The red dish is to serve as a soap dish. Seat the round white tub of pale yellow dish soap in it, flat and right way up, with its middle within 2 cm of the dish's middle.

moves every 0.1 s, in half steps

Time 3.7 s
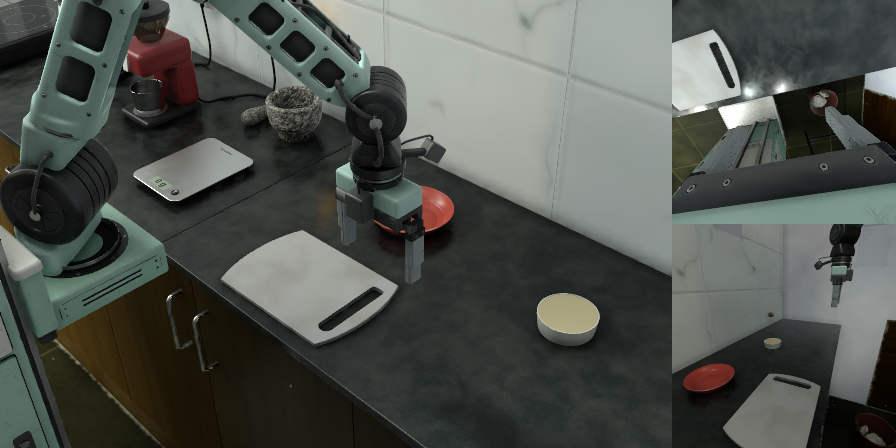C535 R508678479500600500568500427110e443565483

R498498500
R510502507
R529508516502500496500
R552516527504500494500
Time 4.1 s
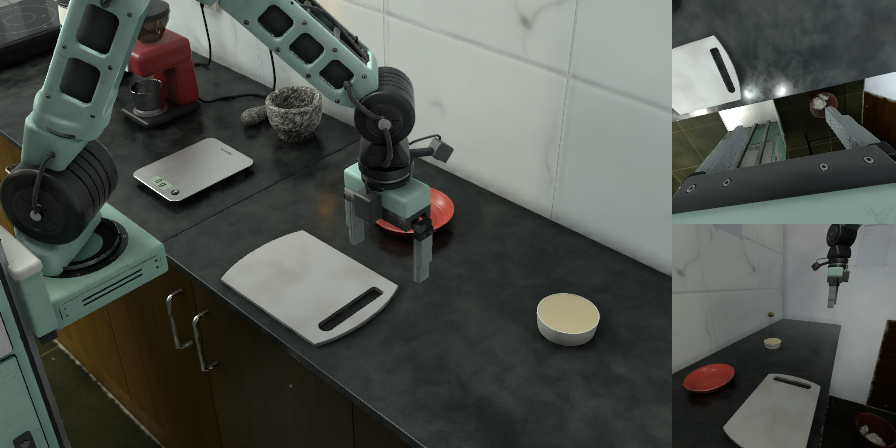C535 R511679481501600501569500427110e445566483

R572522536504500494500
R586530541506500494500
R590532543506500492500
R592536543506500492500
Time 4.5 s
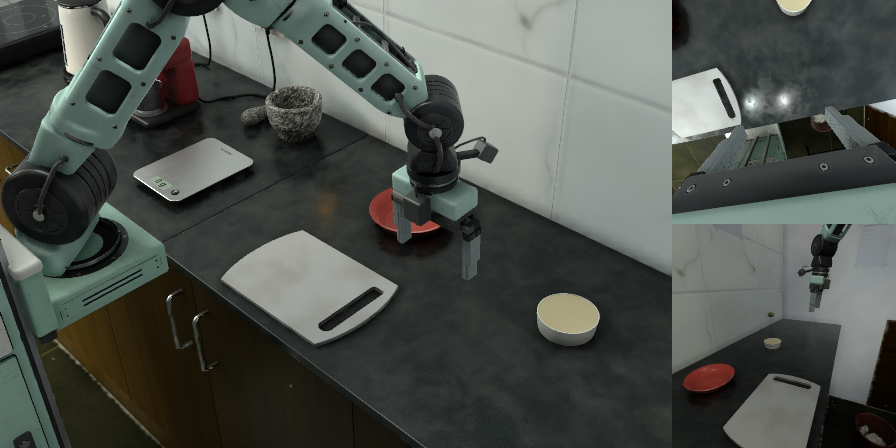C535 R531686490505600505568500427110e458574484

R591536545506500492500
R593540546507500490500
R593542546507500490500
R589546545507500490500
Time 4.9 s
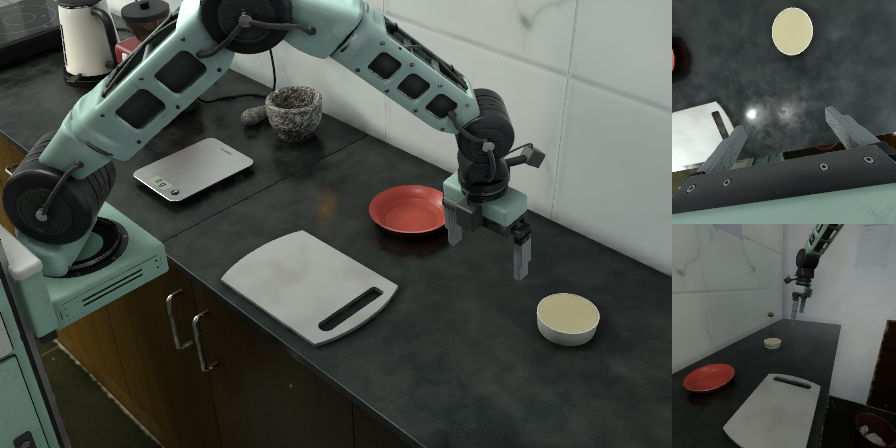C535 R551695499510599510569500427110e473586486

R588548543509500490500
R586550543509500490500
R586554541506500492500
R582558541506500492500
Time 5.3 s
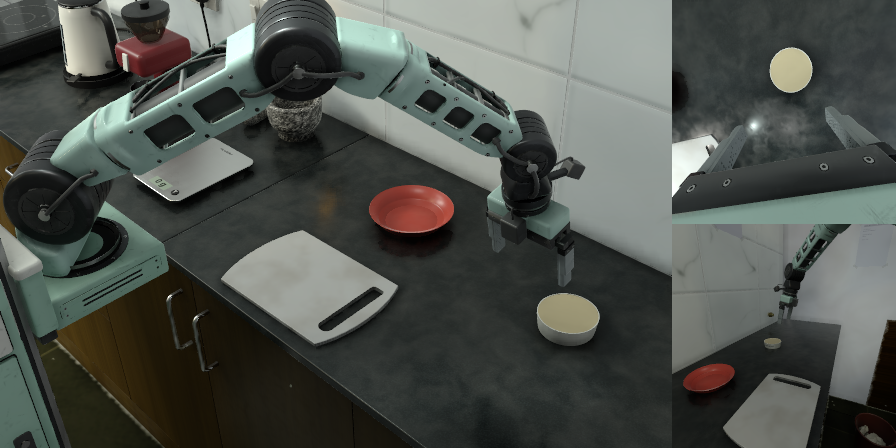C535 R567705507515598515569501427110e485603488

R580564537507500490500
R570568532507500490500
R558572529507500490500
R541566520504500492500
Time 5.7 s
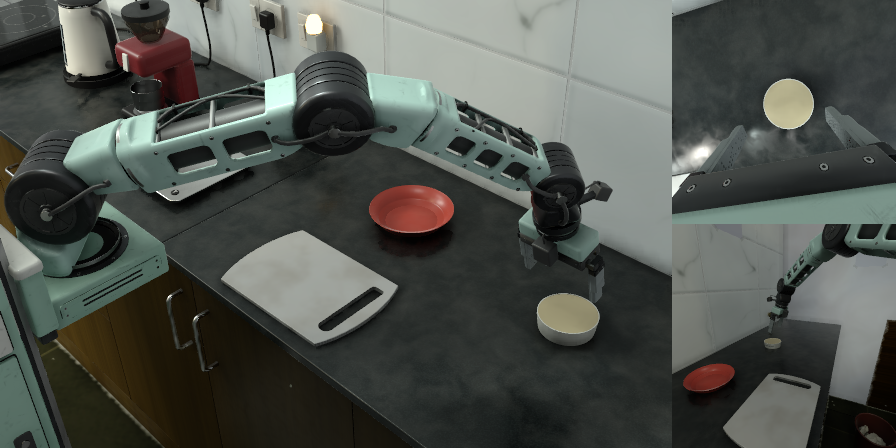C535 R583721515520596519569500427110e494624492

R523554511504500494500
R512536507
R504522502502500496500
hold
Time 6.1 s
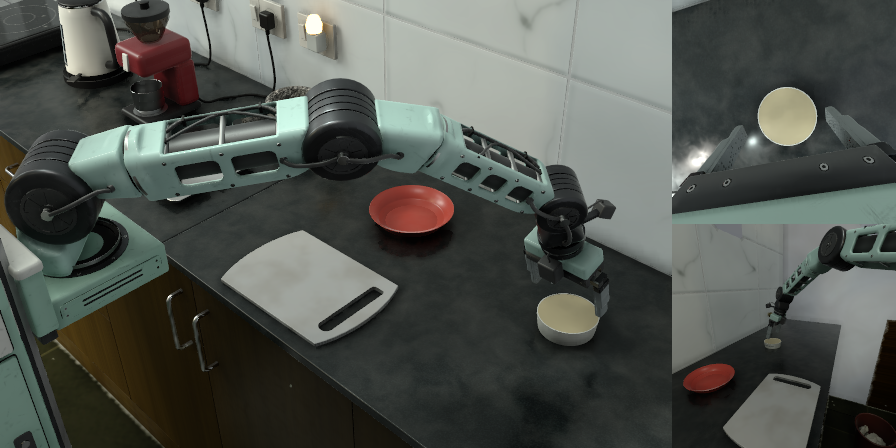C535 R585729516522595521569500427110e497634492

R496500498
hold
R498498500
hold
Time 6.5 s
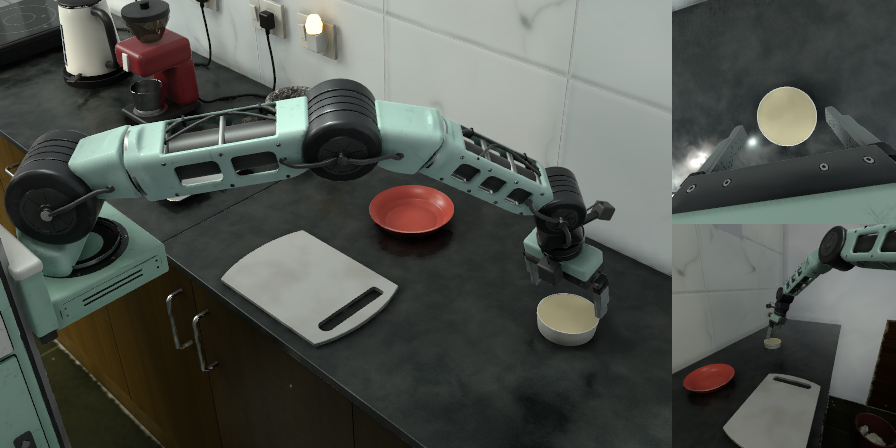C535 R585729516523595521569500427110e497634492

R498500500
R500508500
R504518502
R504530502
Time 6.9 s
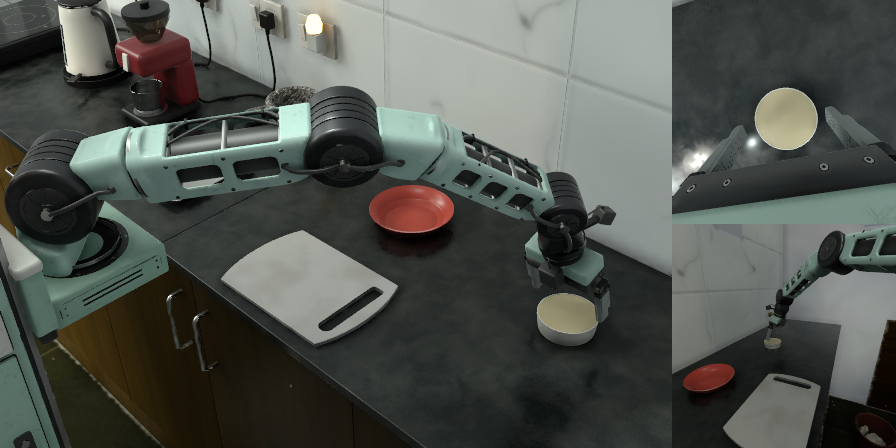C535 R586732516522595521569500427110e497637492

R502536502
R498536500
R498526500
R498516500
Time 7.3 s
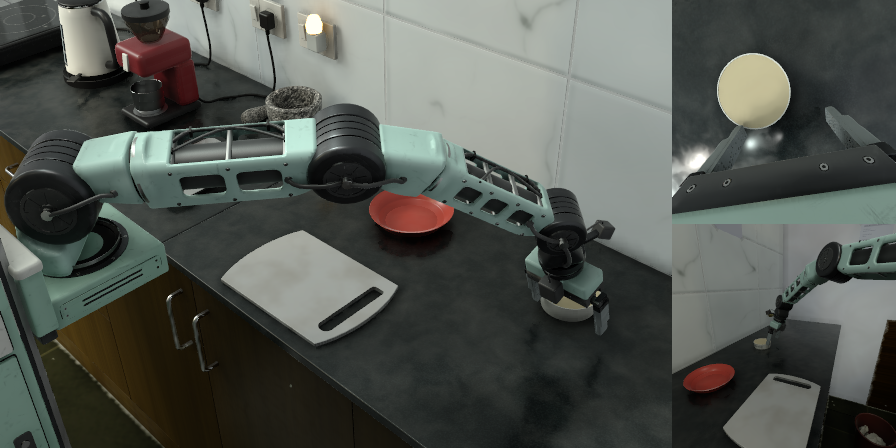C535 R587738516522595521569500427110e498644493

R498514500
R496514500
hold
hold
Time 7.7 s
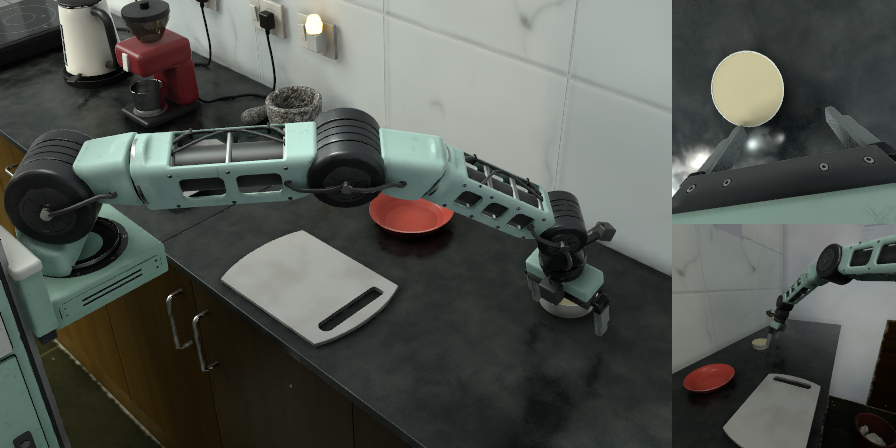C535 R587739516522595523569502428110e498645492

R496510500
R496494502
R498474506
R503452522
R506442538
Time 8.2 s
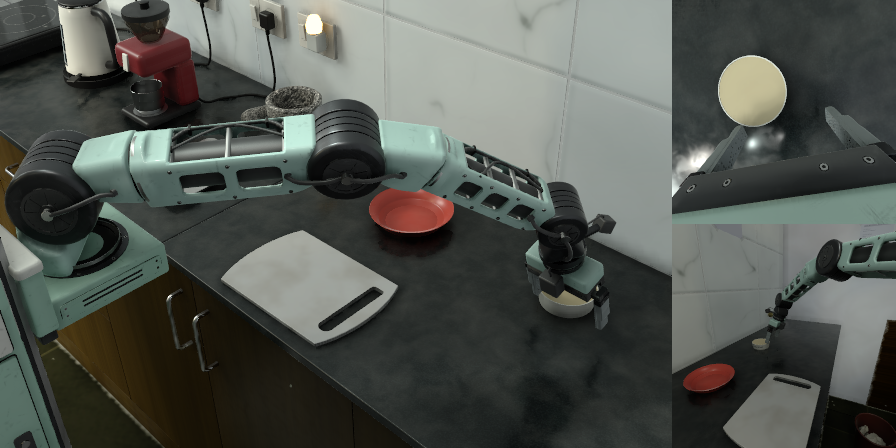C535 R587736517522595522569501427110e498641494

R509458557
R510484563
R508504561
R506512542
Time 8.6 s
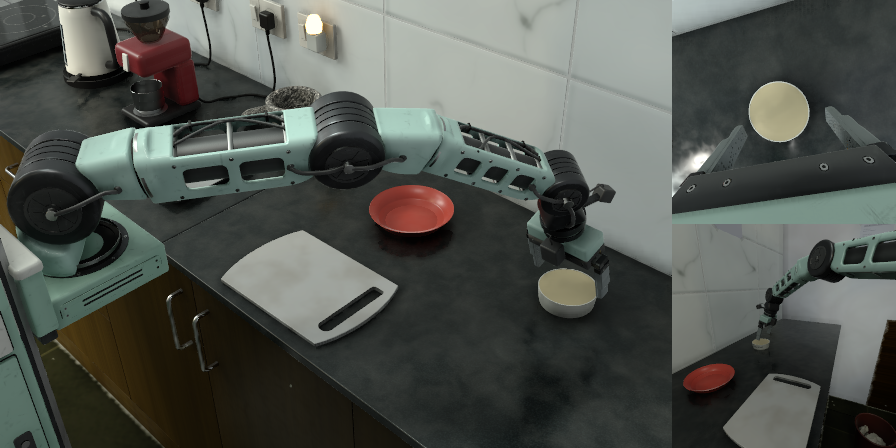C535 R589730530522595521569500427110e497644502

R503510522
R502506508
R498502502
hold
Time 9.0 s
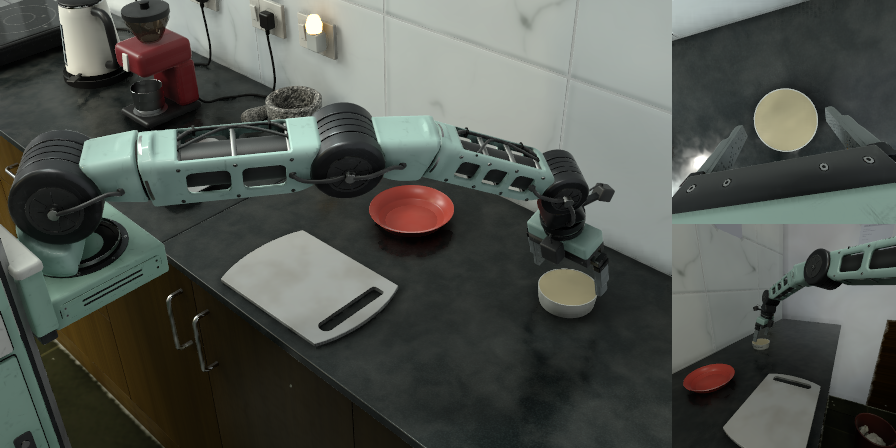C535 R590732533522595521569500427110e497649504

hold
R498496500
hold
R498504500
R500516502
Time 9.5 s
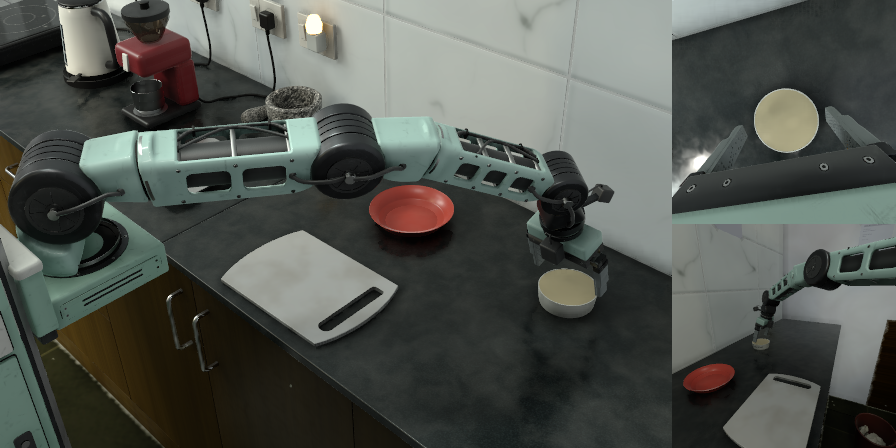C535 R590733533523595521569500427110e497649504

R500526502
R498530500
R496526500
R498518500
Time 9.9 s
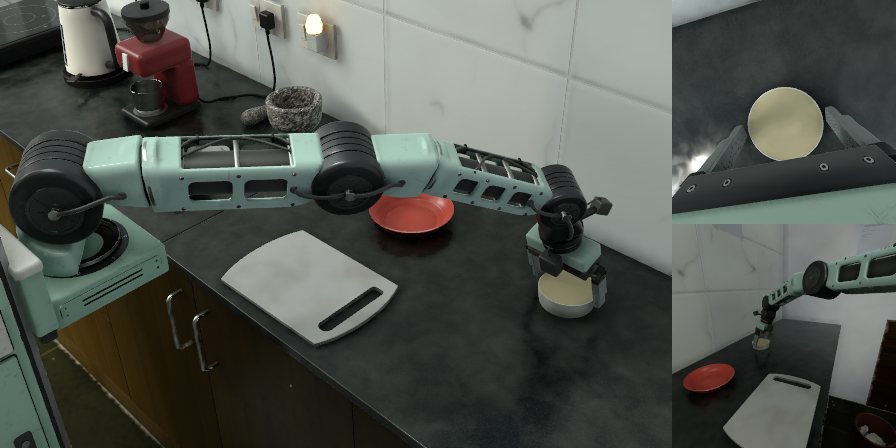C535 R590739533522595521569500427110e497657505

R498510500
R498502500
hold
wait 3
R496494500
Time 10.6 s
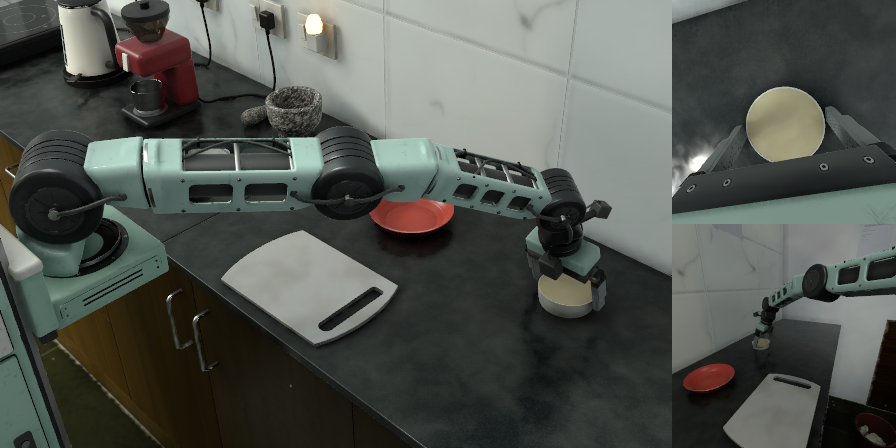C535 R590741533523595521569500427110e497659505

hold
hold
R496496500
hold
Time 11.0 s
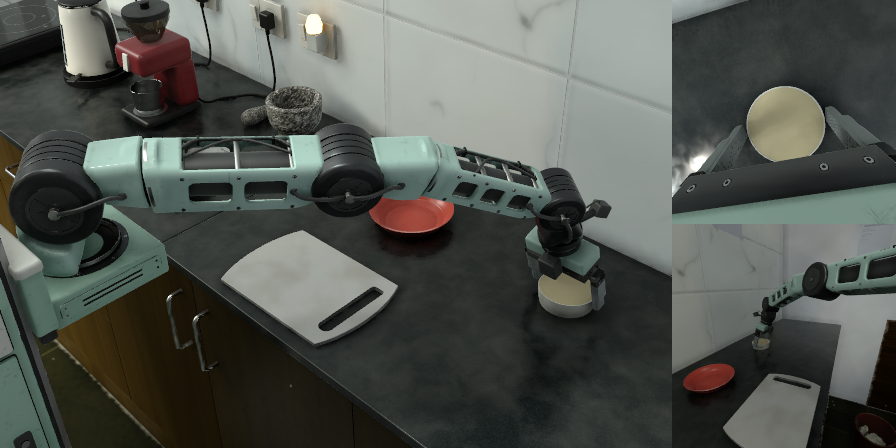C535 R590740533522595521569500427110e497657505

hold
R498498500500500500486
hold
hold
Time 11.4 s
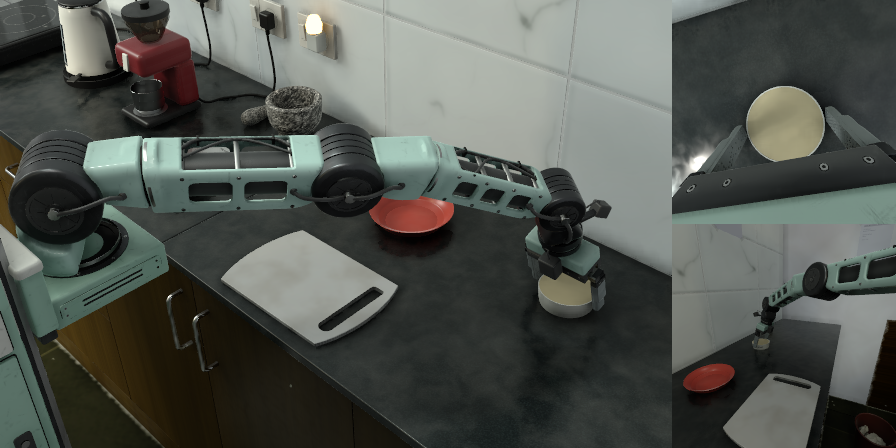C535 R590740533522595521569500427099e497658505

hold
hold
hold
R496476502
R494456504
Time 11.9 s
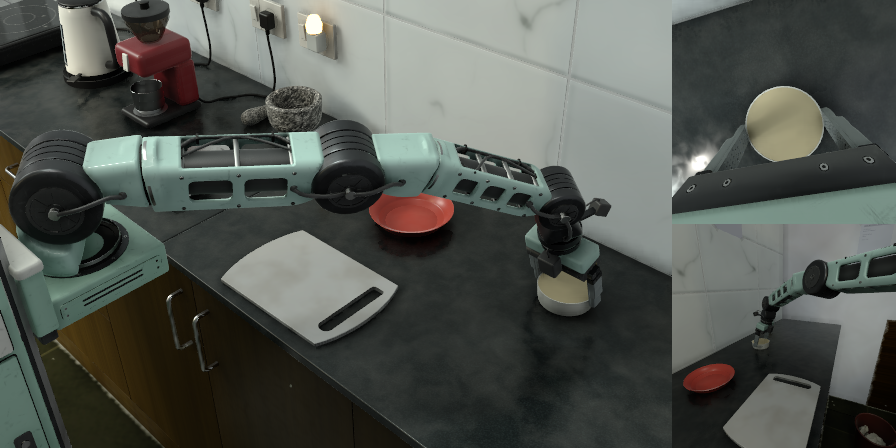C535 R590738534522595521569500427098e497656505

R485434513
R470430526
R449432549
R432448566
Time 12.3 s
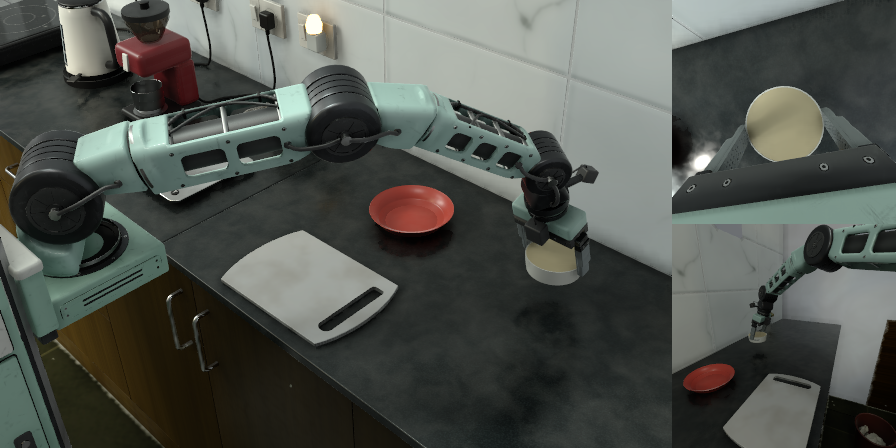C535 R585727539523595521569500427098e496636506

R419464577
R417478581
R417488581
R417494581
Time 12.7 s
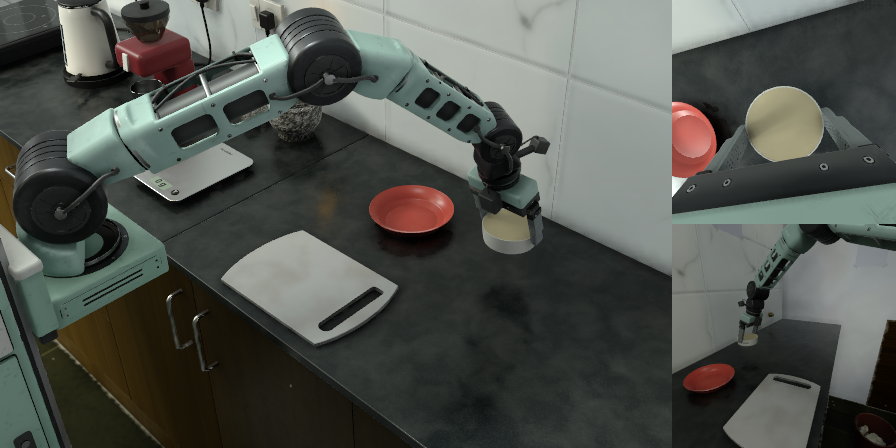C535 R566722557523595521569500427098e489619515

R417496579
R417496581
R417496581
R419496579
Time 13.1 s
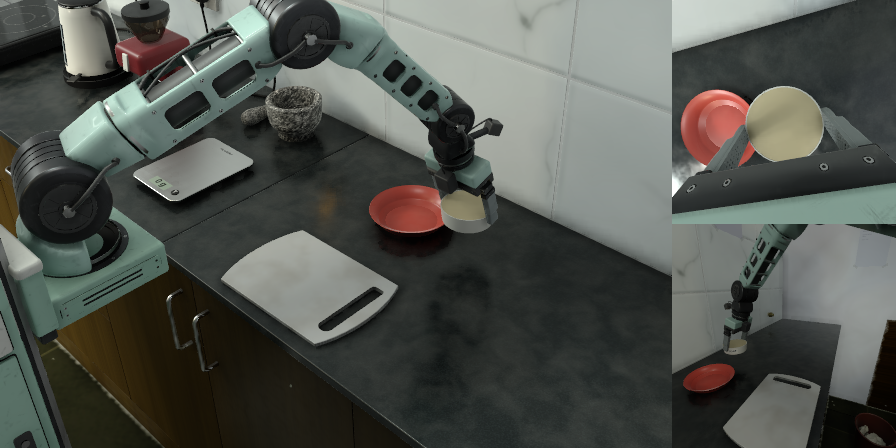C535 R549722574523595521569500427098e482611526

R417498583
R419498579
R421504577
R432506568
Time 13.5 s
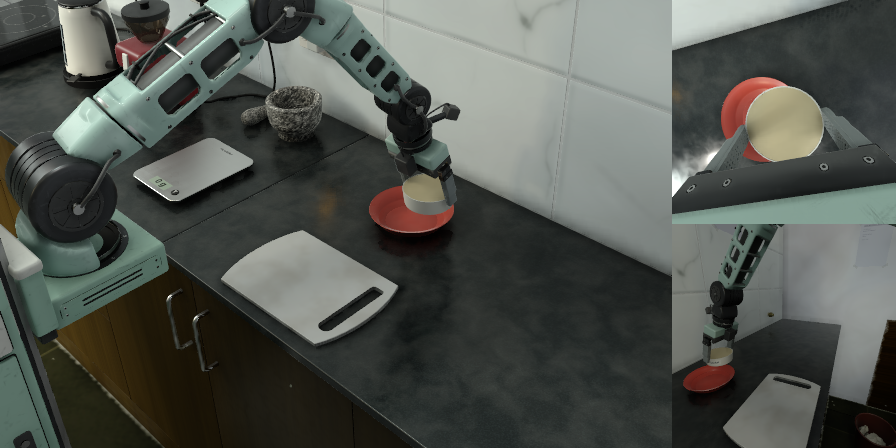C535 R533723590523595521569500427098e473607539

R443512555
R460514538
R475514521
R488510507
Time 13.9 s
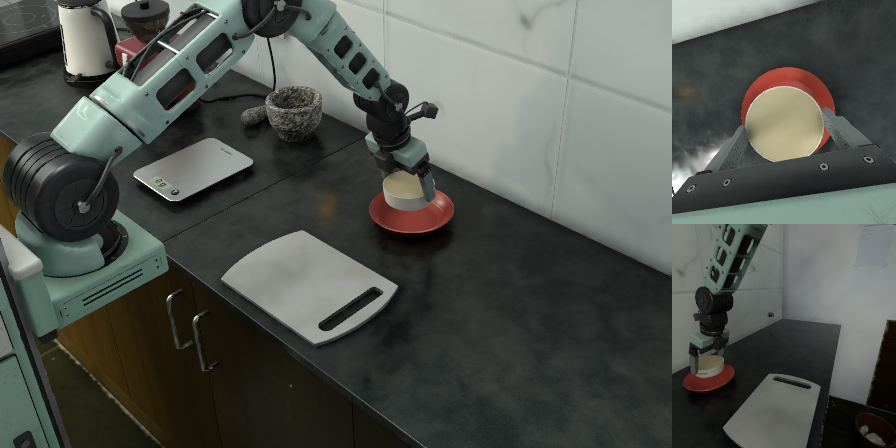C535 R526727597523595521569500427098e468609546

hold
R498498500
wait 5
R500498498
hold
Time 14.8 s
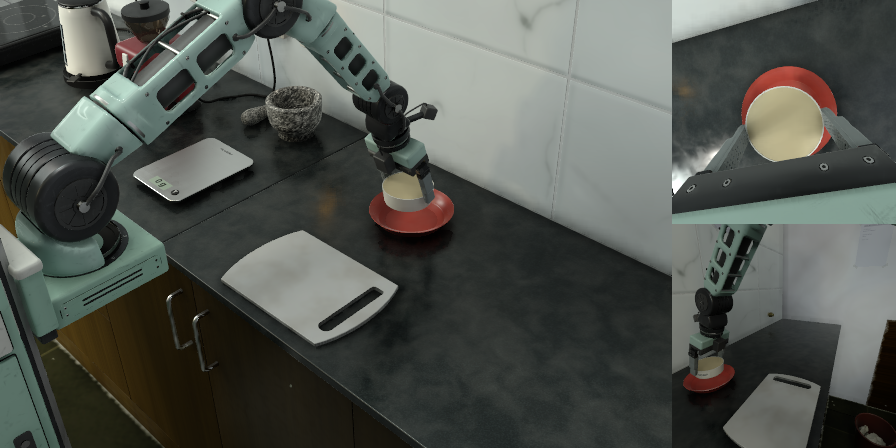C535 R526727597522595521569500427098e468609547

hold
hold
R502510498
R506524498
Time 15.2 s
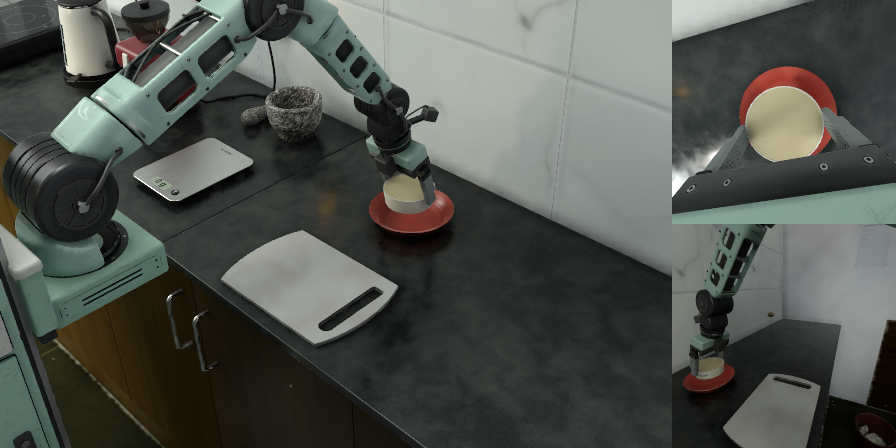C535 R527728597523595521569500427098e469610547

R504536498
R502536500
R498534498
R498526500
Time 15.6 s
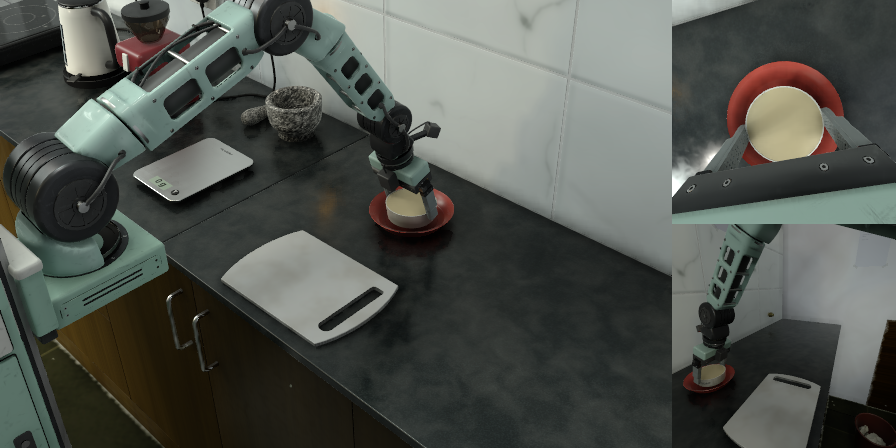C535 R528737597522595521569500427098e471616548

R498516500
R498510500
hold
hold
R498500500500500500511
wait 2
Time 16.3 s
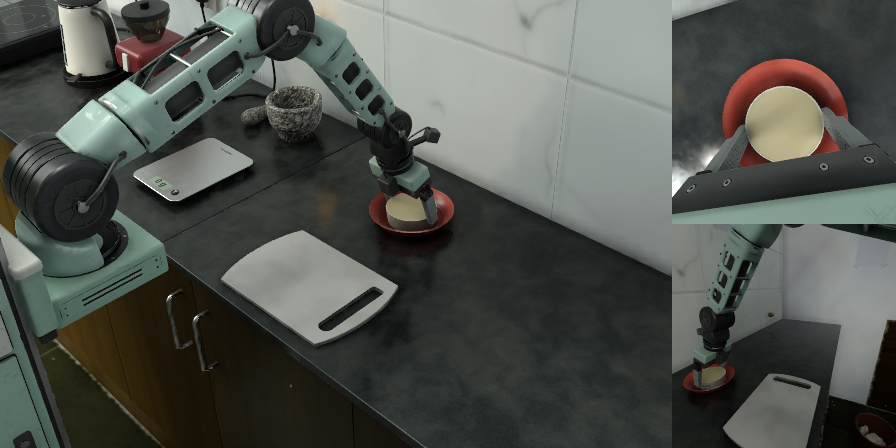C535 R528739597523595521569500427098e472618548

hold
hold
hold
R498494500
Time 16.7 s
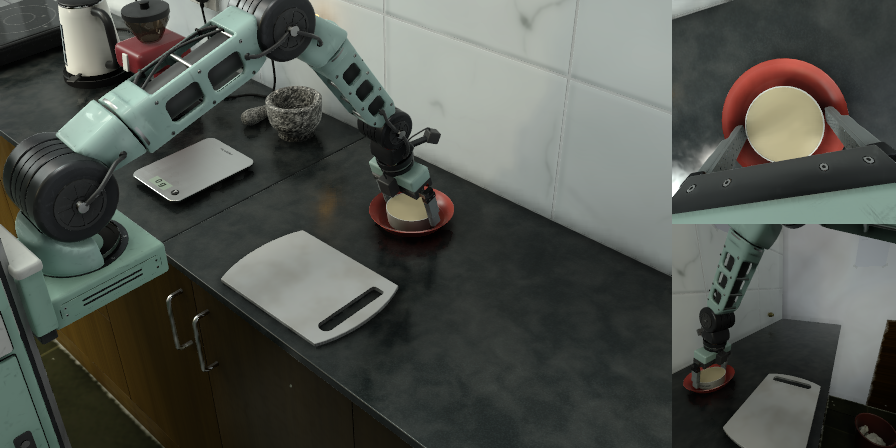C535 R528740597522595521569500427109e472619548

R498478500
R496456498
R496430498
R496414498
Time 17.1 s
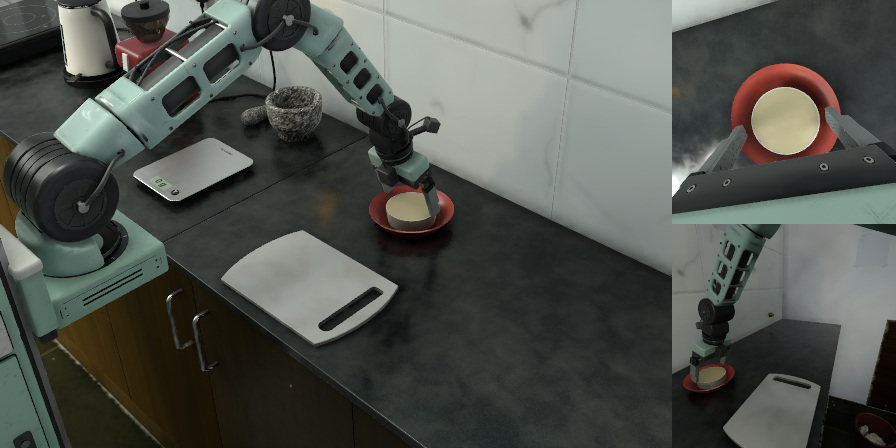C535 R528732597523595521569500427109e470613547

R486412491
R479418485
R475438480
R479458483
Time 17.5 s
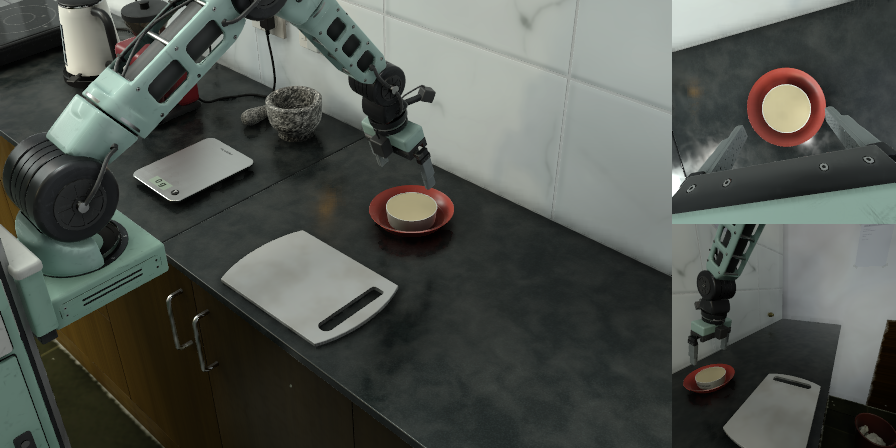C535 R525717594523595521569500427109e465599543

R487480489
R494492496
hold
hold
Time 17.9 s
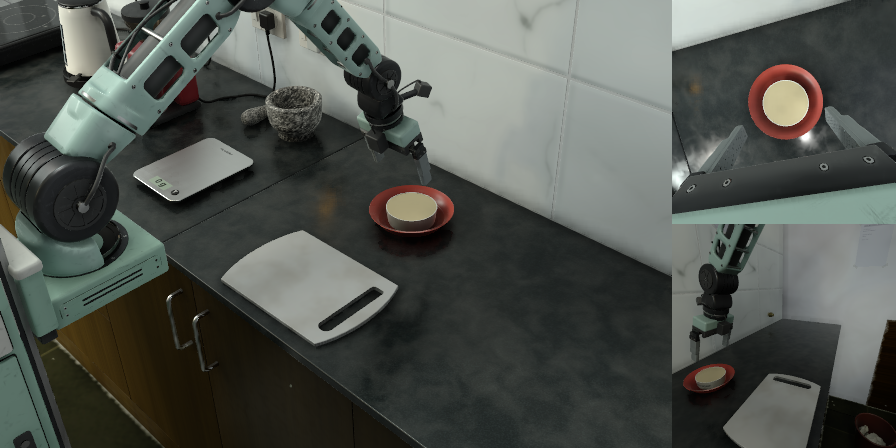C535 R523713593523595521569500427109e463597541

hold
hold
hold
hold
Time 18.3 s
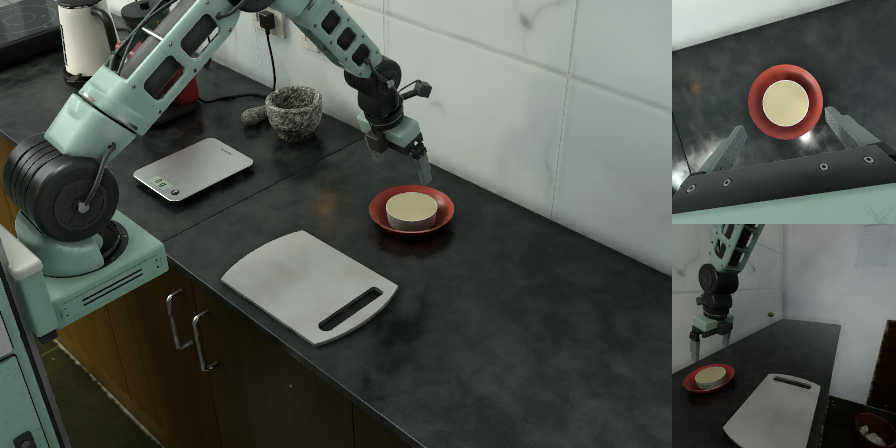C535 R523713593522595521569500427109e463597541

hold
hold
hold
hold
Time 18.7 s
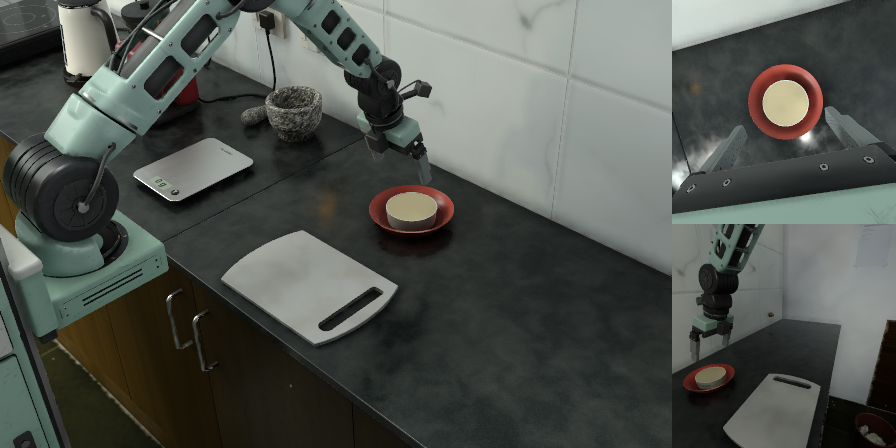C535 R523713593522595521569500427109e463597541

done
